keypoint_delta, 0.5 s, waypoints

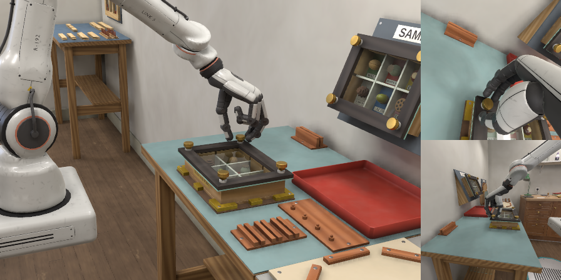R 85 462 1364, 0 100 -1, 100 0 5, 32, tips 21 40 177, 33 93 178, 9 93 177, -14 57 94, -30 55 84. Base. Camera 555, 0 33 94, 100 -1 0

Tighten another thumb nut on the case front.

R500501500514500503486500499t500508499i500494500m500496501r500500500l500501499 B500500500
